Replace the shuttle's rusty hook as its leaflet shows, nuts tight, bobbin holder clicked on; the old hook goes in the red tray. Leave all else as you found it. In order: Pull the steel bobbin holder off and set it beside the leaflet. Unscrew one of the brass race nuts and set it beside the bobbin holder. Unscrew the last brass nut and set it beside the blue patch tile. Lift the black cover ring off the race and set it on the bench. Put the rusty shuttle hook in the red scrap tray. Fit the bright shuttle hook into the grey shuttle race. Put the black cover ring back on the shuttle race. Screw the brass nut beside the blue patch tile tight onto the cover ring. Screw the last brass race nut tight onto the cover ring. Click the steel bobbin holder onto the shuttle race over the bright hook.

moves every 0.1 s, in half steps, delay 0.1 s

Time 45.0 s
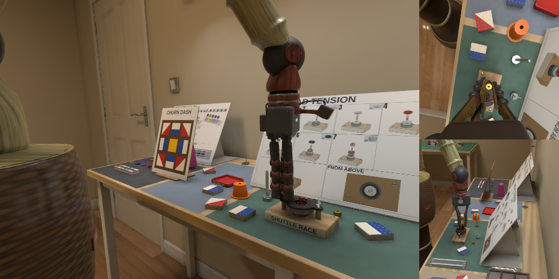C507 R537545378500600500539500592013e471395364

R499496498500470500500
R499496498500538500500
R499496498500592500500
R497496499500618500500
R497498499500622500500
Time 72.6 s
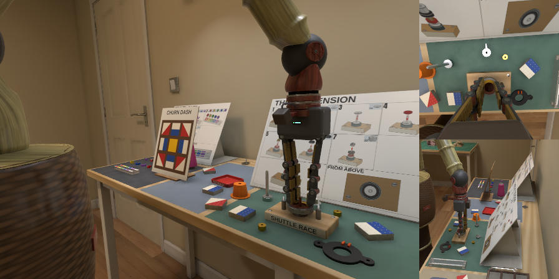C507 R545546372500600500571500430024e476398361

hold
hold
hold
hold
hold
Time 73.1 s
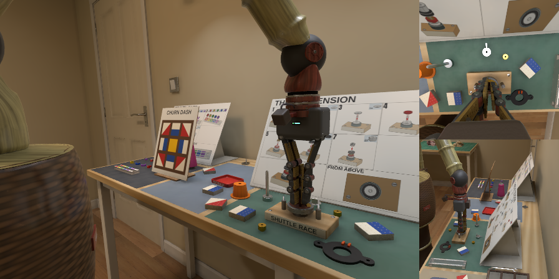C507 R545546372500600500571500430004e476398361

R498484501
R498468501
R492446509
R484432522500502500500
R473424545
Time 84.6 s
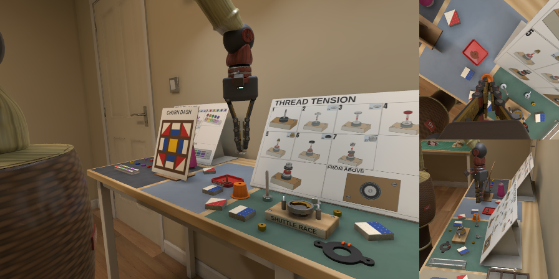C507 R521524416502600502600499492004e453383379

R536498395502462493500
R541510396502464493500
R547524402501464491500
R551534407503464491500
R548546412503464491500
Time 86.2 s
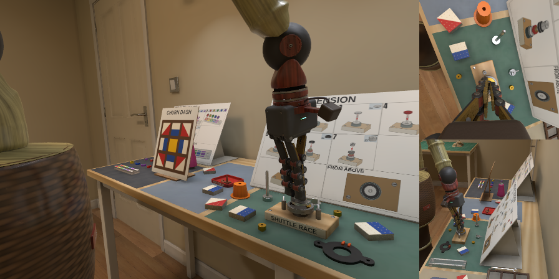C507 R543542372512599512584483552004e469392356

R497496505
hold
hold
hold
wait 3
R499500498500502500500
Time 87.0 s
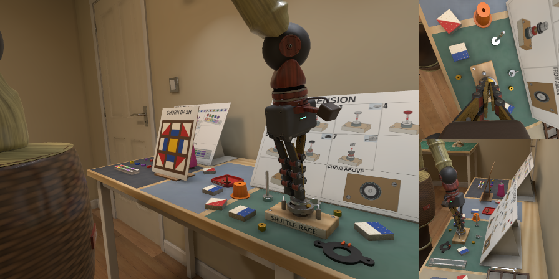C507 R543542372512599512584483552004e469392357

R499504498500504500500
R497506499
R497504499
R495500497
R495498497
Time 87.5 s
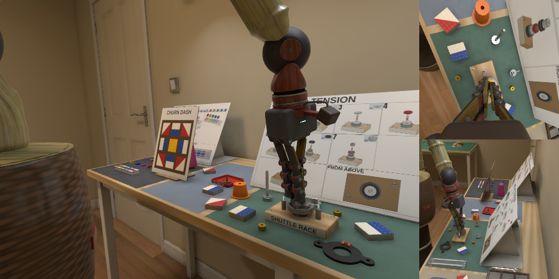C507 R543544372512599512585483550004e470393357

R497498497498500501500
R497500499497500503500
R499500503494500506500
R501500502492500509500
R501500502491500510500
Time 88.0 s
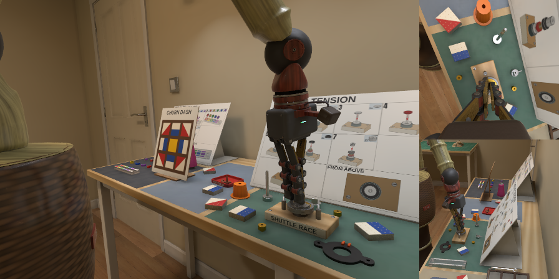C507 R542545372509599509585488551003e471394358

R501500502491500510500
R501498502491500510500
R501498502491500510500
hold
R500496500496500501500
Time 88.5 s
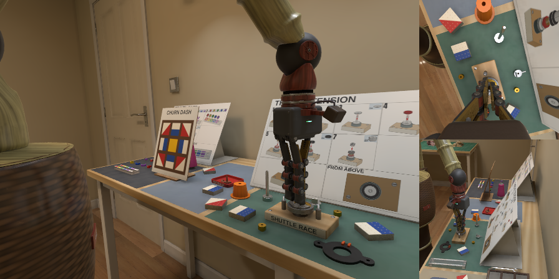C507 R543545373500600501586500551003e474397361

hold
hold
R497498499
hold
hold
R497498497
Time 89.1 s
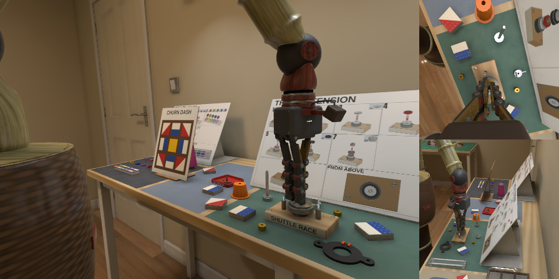C507 R543545373500600500586500551003e475397362

hold
hold
R499500498
R499504498500500500512
hold
hold
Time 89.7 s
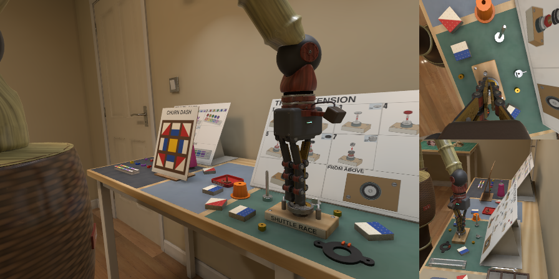C507 R543546373500600500586500552004e475397362

hold
hold
hold
hold
hold
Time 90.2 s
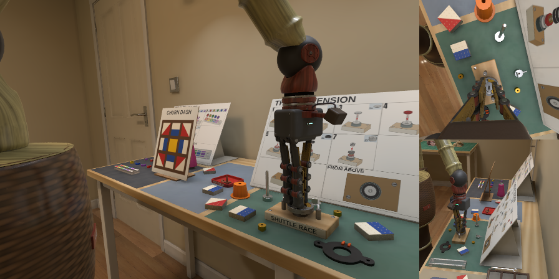C507 R543546372500600500586500552018e475398361

hold
hold
hold
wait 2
R498496501
hold
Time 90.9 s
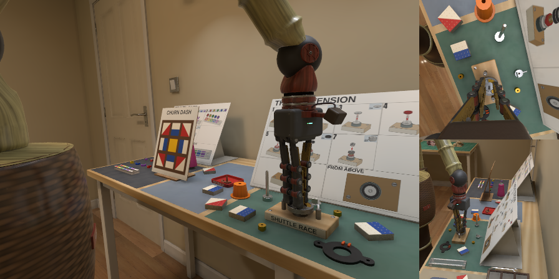C507 R543546372500600500586500552018e475398361

hold
hold
R497480499
R499464498500500500540
R502460489500496500540
R504472473500492500540
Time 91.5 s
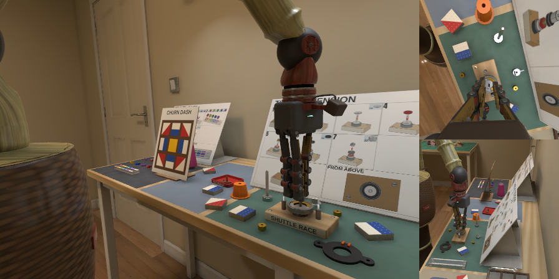C507 R543542372500600500585500552018e474395361

R512482447500488500540
R518488428500486500540
R520496415500486500539
R519504413500484500500
R518518422500484500500
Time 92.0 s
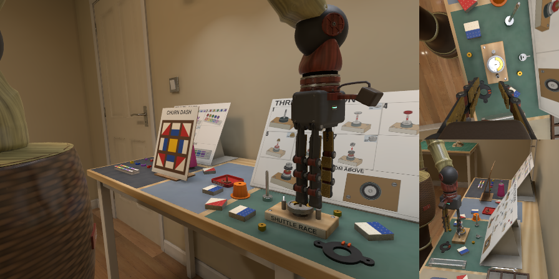C507 R548539356500600500579500561053e474394354

R515528438500484500500
R507536460500486500500
R502536480499490498500
R498526494
R498510501
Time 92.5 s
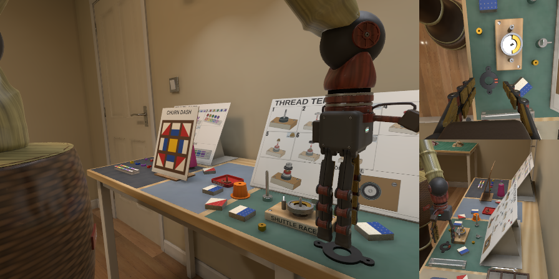C507 R551548343500600501571500571070e479401346

hold
R498496501
hold
hold
R496512501500498500500
R496526501
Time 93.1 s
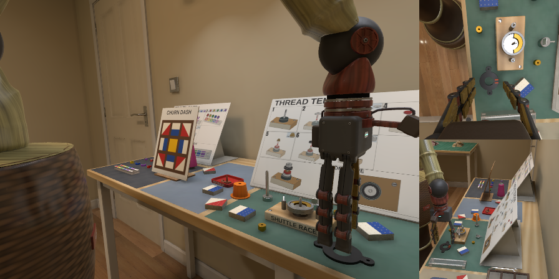C507 R551549343500600500571500571070e480402346

R496532501
R499526503500498500460
R498514501500498500460
R496504501500500500460
hold
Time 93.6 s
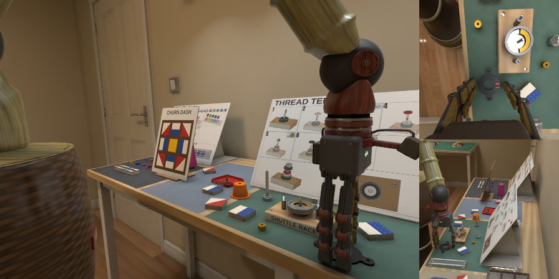C507 R551556343500600500570500572070e483407346

R496498501499500498460
R498496501499500498460
R496498501500500500460
R498498501500500500490
R498498501500500500490
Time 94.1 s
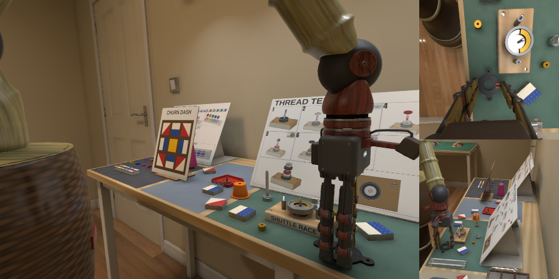C507 R551556343500600500570500572056e483407346

R498498501500500500490
hold
hold
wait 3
R496484501
R496468501
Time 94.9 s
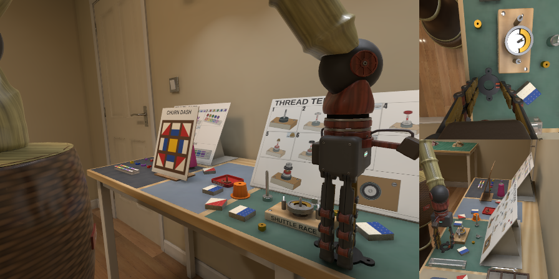C507 R551556343500600500570500572056e483407346

R497450505
R496438512
R492434526
R489440544
R484456565498502501500
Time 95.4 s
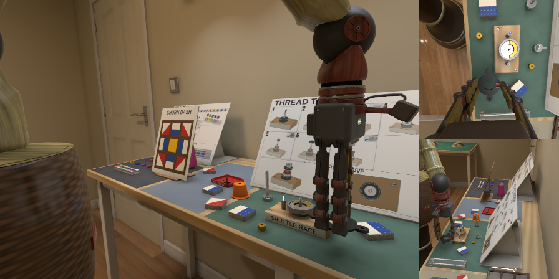C507 R550543347500600500570500572056e478399347

R479474581
R477490588
R477500584
R483510563
R487518538
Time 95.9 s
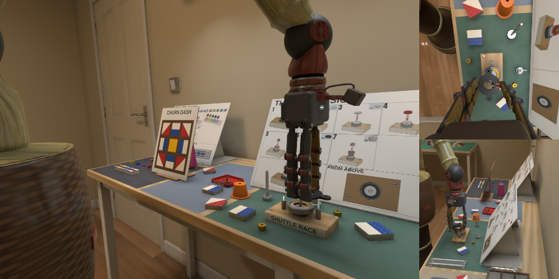C507 R545539368500600499570501571056e473394358

R494516515
R497508503
hold
hold
hold
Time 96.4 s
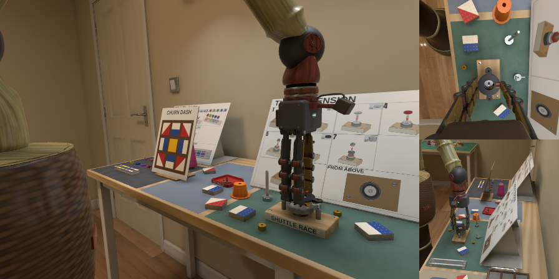C507 R544542371500600500570500571056e474395361

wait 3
R499500498
R499502498500498500500
R499504498
R497504499
R497502499
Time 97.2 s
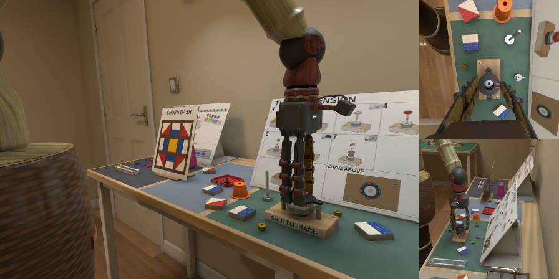C507 R544543371500600500570500572056e474396361

R497500499
R498500501
R498502501
hold
hold
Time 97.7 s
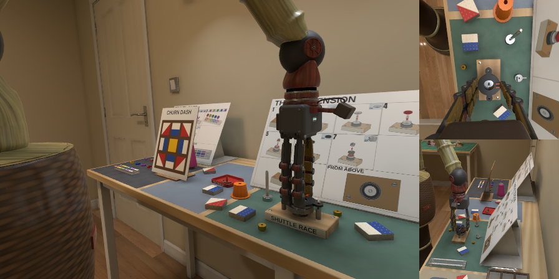C507 R544545371500600500570500572056e475397361

hold
hold
R497496499
hold
R497496499
R497496499
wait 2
R497500499
R497504499
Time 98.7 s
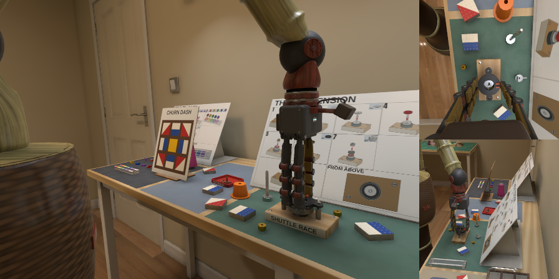C507 R544545371500600500570500572056e475397361

R497506499
R497504499500500500514
hold
hold
hold
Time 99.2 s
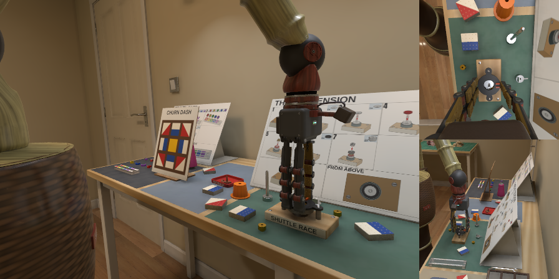C507 R544546371500600500570500572056e475398361

R499498498
hold
hold
R498496501
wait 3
R498480501
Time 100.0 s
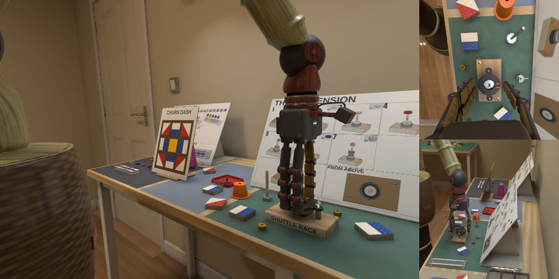C507 R544546371500600500570500572070e476398361

R496464499500498500460
R484458497500492500460
R465468491500484500460
R442480484500478500500
R419494479501472502500
